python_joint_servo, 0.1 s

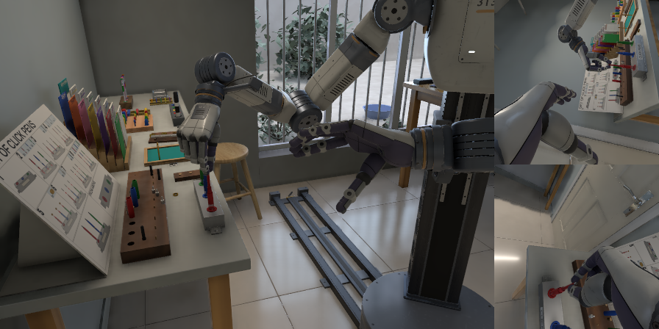R joints 0 38 40 99 52 -87 -24, 440 -565 138, 3 1 -100, 100 3 3, 0, tips 15 39 124, 16 57 125, 7 44 69, -10 41 61, -21 40 55. L joints 53 -6 -61 63 108 -32 -110, 563 -298 208, 48 -71 -52, 51 71 -49, 96, tips 15 12 123, 21 -106 124, 4 -106 125, -13 -107 122, -28 -104 102. Torso joints 717. Base. Camera 1085 -207 453, -85 -35 -39, -36 93 -4
right.servo_j([0.001, 0.666, 0.693, 1.735, 0.904, -1.513, -0.426])
right.gripper.move(0.000)
right.move_thumb(0.015, 0.039, 0.124)
right.move_index(0.016, 0.057, 0.125)
right.move_middle(0.007, 0.044, 0.069)
right.move_ring(-0.010, 0.041, 0.061)
right.move_little(-0.021, 0.040, 0.055)
left.servo_j([0.931, -0.109, -1.070, 1.096, 1.883, -0.566, -1.926])
left.gripper.move(0.096)
left.move_thumb(0.015, 0.012, 0.123)
left.move_index(0.021, -0.106, 0.124)
left.move_middle(0.004, -0.106, 0.125)
left.move_ring(-0.013, -0.107, 0.122)
left.move_little(-0.028, -0.104, 0.102)
torso.move(0.717)
base.move(0.000, 0.000, 0.000)

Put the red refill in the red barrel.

right.servo_j([-0.018, 0.638, 0.684, 1.713, 0.891, -1.467, -0.455])
right.move_thumb(0.015, 0.042, 0.123)
right.move_index(0.016, 0.055, 0.125)
right.move_middle(0.007, 0.044, 0.068)
right.move_little(-0.021, 0.040, 0.056)
